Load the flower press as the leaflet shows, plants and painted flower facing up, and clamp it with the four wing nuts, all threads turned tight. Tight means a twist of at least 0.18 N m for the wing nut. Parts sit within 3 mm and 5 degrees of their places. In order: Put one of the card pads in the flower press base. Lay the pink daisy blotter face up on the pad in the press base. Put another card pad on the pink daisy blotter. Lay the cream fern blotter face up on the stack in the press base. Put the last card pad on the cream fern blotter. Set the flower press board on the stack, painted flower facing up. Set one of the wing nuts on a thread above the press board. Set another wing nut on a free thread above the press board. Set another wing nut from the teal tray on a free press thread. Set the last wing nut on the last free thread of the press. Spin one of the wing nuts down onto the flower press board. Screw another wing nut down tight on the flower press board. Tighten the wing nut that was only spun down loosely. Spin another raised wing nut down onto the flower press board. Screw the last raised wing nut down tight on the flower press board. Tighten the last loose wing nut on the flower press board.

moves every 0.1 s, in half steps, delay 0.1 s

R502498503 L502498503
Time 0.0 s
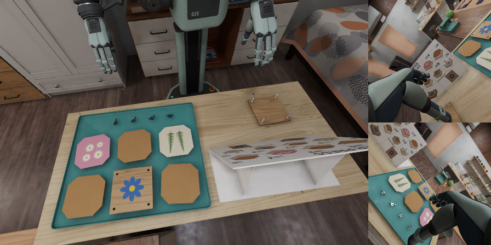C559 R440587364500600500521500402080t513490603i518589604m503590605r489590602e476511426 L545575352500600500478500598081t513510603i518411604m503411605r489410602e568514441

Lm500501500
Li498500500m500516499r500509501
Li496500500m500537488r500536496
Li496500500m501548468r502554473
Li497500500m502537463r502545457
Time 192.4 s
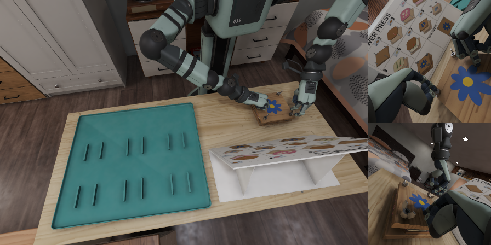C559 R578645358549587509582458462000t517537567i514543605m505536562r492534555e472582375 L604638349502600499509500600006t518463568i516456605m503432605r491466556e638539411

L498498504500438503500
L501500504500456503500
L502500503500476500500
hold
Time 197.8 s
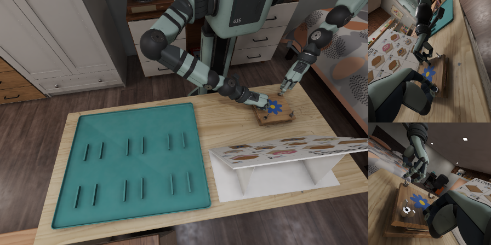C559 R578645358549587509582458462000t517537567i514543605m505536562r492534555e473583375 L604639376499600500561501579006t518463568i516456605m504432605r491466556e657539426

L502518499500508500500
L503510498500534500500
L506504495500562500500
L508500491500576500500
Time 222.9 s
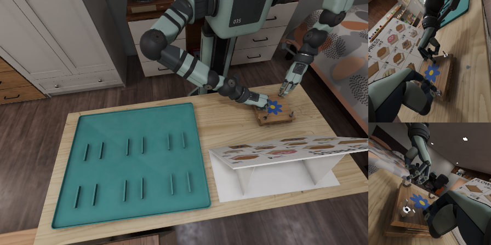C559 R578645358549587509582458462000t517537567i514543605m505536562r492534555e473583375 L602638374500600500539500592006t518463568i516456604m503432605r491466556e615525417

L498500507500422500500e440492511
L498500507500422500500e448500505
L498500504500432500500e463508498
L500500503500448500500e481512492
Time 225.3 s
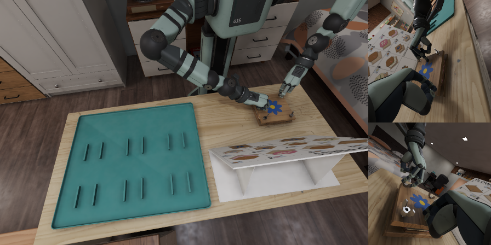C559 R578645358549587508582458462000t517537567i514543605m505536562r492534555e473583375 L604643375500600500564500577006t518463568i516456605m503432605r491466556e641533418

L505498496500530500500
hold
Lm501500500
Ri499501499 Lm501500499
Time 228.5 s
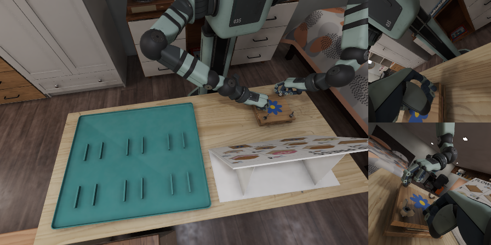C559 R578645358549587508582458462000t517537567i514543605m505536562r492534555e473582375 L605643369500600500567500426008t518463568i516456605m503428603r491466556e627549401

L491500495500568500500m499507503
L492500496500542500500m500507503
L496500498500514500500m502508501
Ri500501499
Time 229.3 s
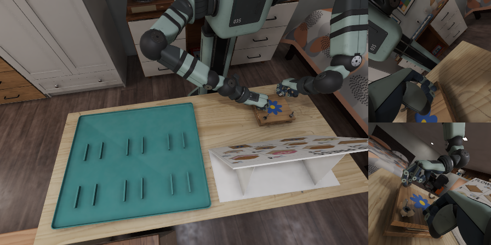C559 R578645358549587508582458462000t517537567i514543605m505536562r492534555e473582375 L604643368500600500530500405005t518463568i516456605m503435607r491466556e616553398

L492500499498548501500
L492500499498548501500
L494500499500530500500m500501500
L497500500500510500500i500501499
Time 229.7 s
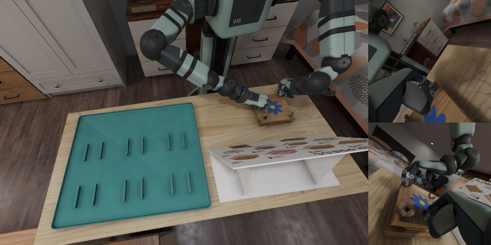C559 R578645358549587509582458462000t517537567i514543605m505536562r492534555e473582375 L602643367500600500497500400005t518463568i516455605m503436607r491466556e606554397

Ri499501499
Ri499501499
L500500500500496500500
L504500502500478500500
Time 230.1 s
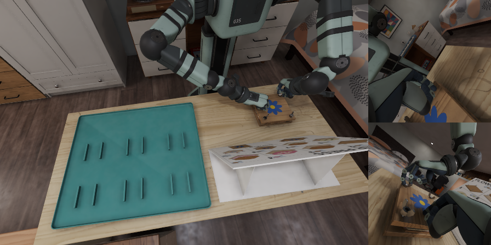C559 R578645358549587509582458462000t517537567i514543605m505536562r492534555e473582375 L602643367500600500496500400005t518463568i517455604m503435608r491466556e605555397

L505498503500458500500
L507498502500450500500
L508498504500450500500i499500500m500502500
L507490505500456500500
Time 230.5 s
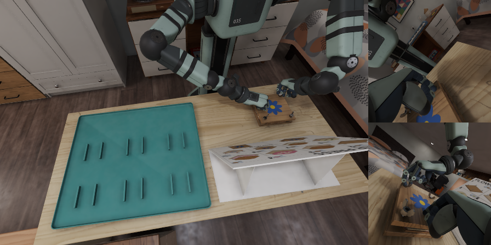C559 R578645358549587509582458462000t517537567i514543605m505536562r492534555e473583375 L603643368500600500526500403004t518463568i516456604m503436607r491466556e613554397

L505482503498464501500
L505480503500468500500
Ri500500499 L505480503500470500500
L505488503500482500500
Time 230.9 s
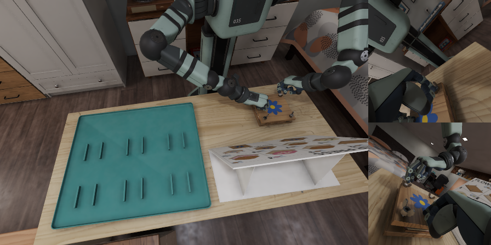C559 R578645358549587509582458462000t517537567i514543605m505536562r492534555e473583375 L604639368500600500552500414003t518463568i516456604m503438607r491466556e621550400

L502494503
hold
hold
L501500502500486500500
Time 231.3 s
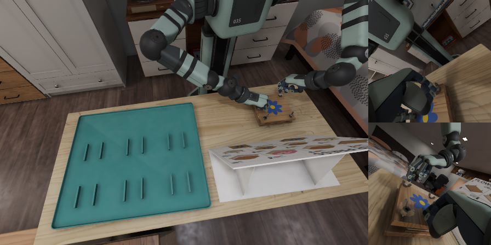C559 R578645358549587509582458462000t517537567i514543605m505536562r492534555e473583375 L605638368500600500556500417003t518463568i516456604m503438607r491466556e623548401

L500498503500470500500
L499498506500452500500
L498500507500436500500e549478527
L496500508500424500500
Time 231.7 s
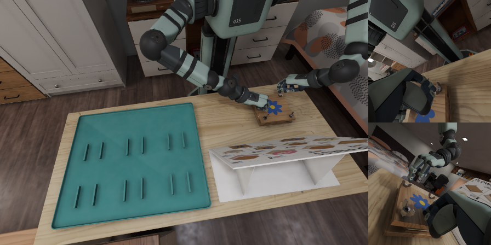C559 R578645358549587509582458462000t517537567i514543605m505536562r492534555e473583375 L604638369500600500577500437003t518463568i516456604m503438607r491466556e628546403

L498498507500420500500
L496498508500420500500
L496498508500420500500
L496500508500418500500
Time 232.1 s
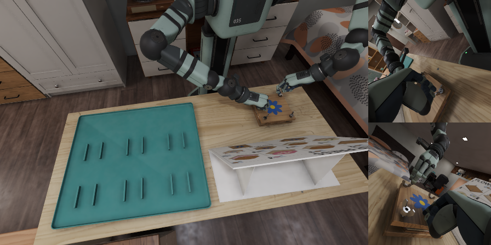C559 R578645358549587509582458462000t517537567i514543605m505536562r492534555e473582375 L603638371500600501600500493003t518463568i516456604m503438607r491466556e638540411

Ri500501499 L495500507500418500500
L497500505499420498500
L497498505499420498500
L495498507500420500500
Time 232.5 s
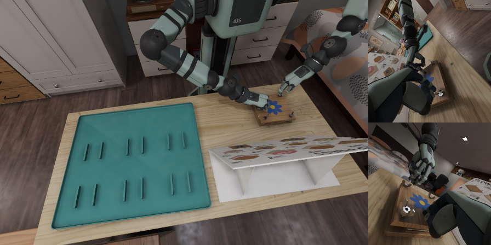C559 R578645358549587508582458462000t517537567i514543605m505536562r492534555e473582375 L602638372500600501585499553003t518463568i516456604m503438607r491466556e643534418

L495500507500420500500
L497500505499420498500
L495500507499418498500
L496500508500420500500e412482485
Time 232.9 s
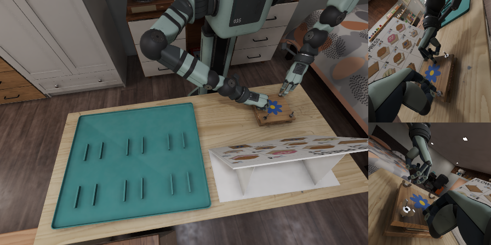C559 R578645358549587508582458462000t517537567i514543605m505536562r492534555e473582375 L602638373500600501538499592003t518463568i516456604m503438607r491466556e636528420

L497500505500422500500e422496482
L497500505500422500500e407500482
L497500505500426500500
L497500505499438498500e413506493
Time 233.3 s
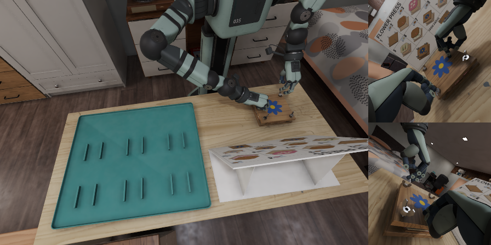C559 R578645358549587509582458462000t517537567i514543605m505536562r492534555e473583375 L600638375499600501480499598003t518463568i516456604m503438607r491466556e616525417

L498500504499454498500e460512488
L500500503500474500500
Ri499500499
Ri499500499 L501500502
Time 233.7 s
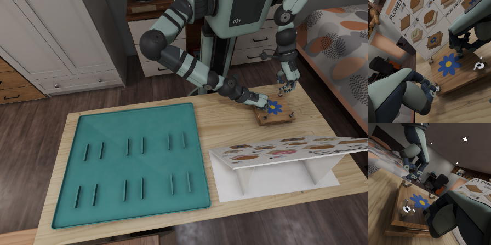C559 R578645358549587509582458462000t517537567i514543605m505536562r492534555e473583375 L600638375500600500453500589003t518463568i516456604m503438607r491466556e605527416

Ri499501499
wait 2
Li501499501m500497499
Li502499501m500495498
Li502499501
hold
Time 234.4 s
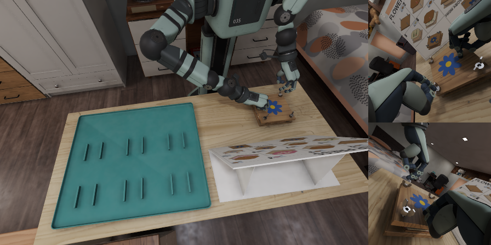C559 R578645358549587509582458462000t517537567i514543605m505536562r492534555e473583375 L600638375500600500454500589005t518463568i517455605m503435606r491466556e604527416

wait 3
Ri500500499
hold
hold
L500512500500502500500
L500522500500504500500
L500524500e508522478
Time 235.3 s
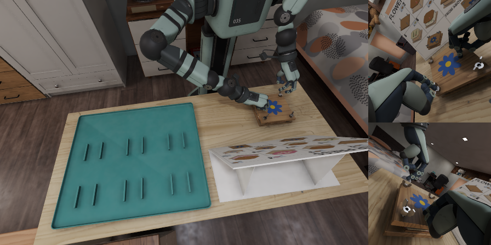C559 R578645358549587509582458462000t517537567i514543605m505536562r492534555e473583375 L600639375500600500454500589007t518463568i518455605m503433606r491466556e604528415

L503520500500506500500e521522478
Ri500500499 L507512502498534501500
Ri500500499 L511504504498564501500
Ri500500499 L513500507500572500500e600492518
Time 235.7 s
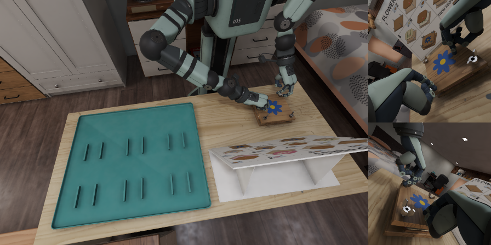C559 R578645358549587509582458462000t517537567i514543605m505536562r492534555e473583375 L600643375500600500466500594006t518463568i518455605m503433606r491466556e610531411

Ri500500499 L514500504500572500500e582490527
Ri499500499 L511498501500574500500e574496526
Ri499501499 L512498499498576501500e584510523
L512498496500576503500m501499499e587522520
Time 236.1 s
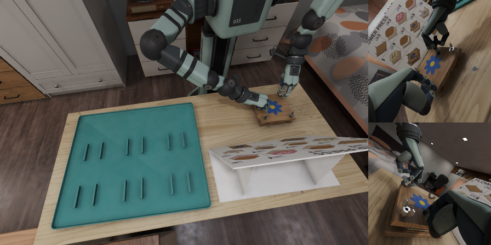C559 R578645358549587509582458462000t517537567i514543605m505536562r492534555e473583375 L602643376501600500520499598007t518463568i518454605m503433605r491466556e629530415

Ri500500499 L512498496501578502500
L508498497498556501500i499501500m502498499
L503498498498524501500m502498500
Lm502498501
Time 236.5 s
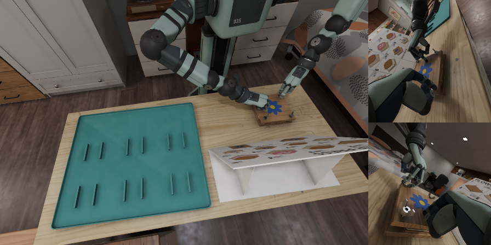C559 R578645358549587508582458462000t517537567i514542605m505536562r492534555e473583375 L605643375500600500566500575007t518463568i518454606m503432605r491466556e643534419

L500498500i499502499
Lm500499502
L500498500500502500500i500501499m499501501
Ri499501499 L503500498500520500500i501501499m498502501
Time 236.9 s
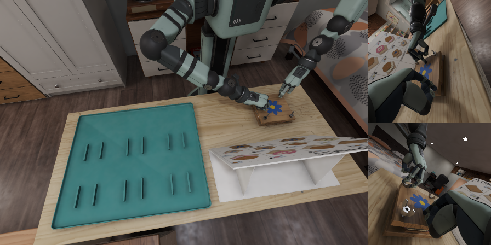C559 R578645358549587508582458462000t517537567i514543605m505536562r492534555e473583375 L605643375500600500567500574007t518463568i517455605m505431606r491466556e643534419

L506500495500546500500i502501499m498502499
L509500495500560500500i502500500m499501499
L509500493500564500500i501499501m501500498
L507500492500564500500
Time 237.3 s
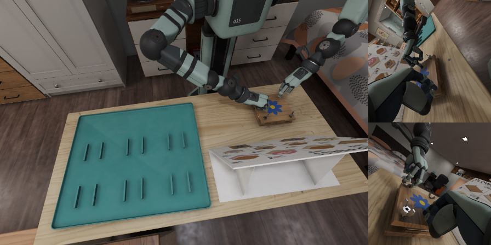C559 R578645358549587508582458462000t517537567i514543605m505536562r492534555e473583375 L605643374500600500586500551007t518463568i519454605m502432606r491466556e645536418

L504500492500562500500i498501500m503501498
L503500495500544500500i497502500m503502499
L502500499500520500500i497503500m504502500
Li497506499m505503501
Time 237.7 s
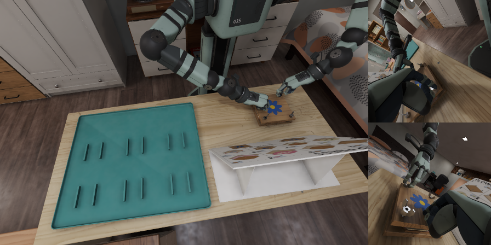C559 R578645358549587509582458462000t517537567i514543605m505536562r492534555e473583375 L606643372500600500599500512008t518463568i519452606m502432604r491466556e642540413

Li497508497m505503501
Lm505503501
Ri500501499 L502502499500516500500i498507497
Ri500500499 L502502496500534500500m505501500
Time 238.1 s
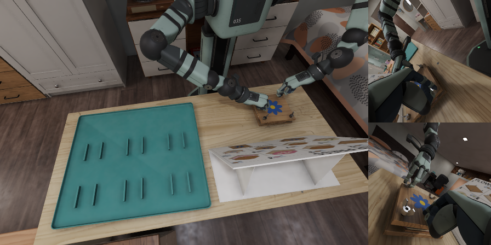C559 R578645358549587509582458462000t517537567i514543605m505536562r492534555e473583375 L606643372500600500599500511007t518463568i517454606m501434606r491466556e642540413

Ri500500499 L501502494500544500500m505499500
Ri500501499 L499502496500548500500m505497499
L499502498500536500500m505495499
Ri499501500 L497502500498520501500m504494498
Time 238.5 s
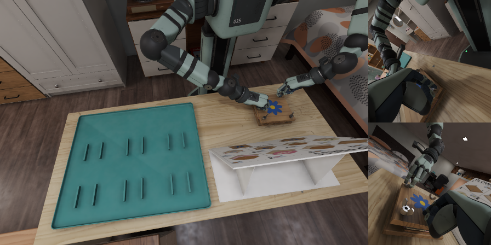C559 R578645358549587509582458462000t517537567i514542605m505536562r492534555e473583375 L607643371500600501599500484007t518463568i518451607m498435605r491466556e639543409

Lm504492499
Lm504491499
Ri499502500 L497500502500504500500m504490501
Ri499502500 L497500505500480500500m504490502
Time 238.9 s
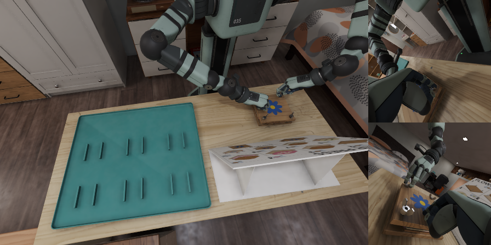C559 R579645358549587509582458462000t517537567i514542605m505536562r492534555e473583375 L607643371500600500597500477008t518463568i519450607m496434604r491466556e638543408

Ri499502500 L495502509497446500500m504492502
Ri499502500 L494500512497428500500m504494502
Ri499502500 L496500511500422500500m505495502
Ri499502500 L496500511500422500500m506501502
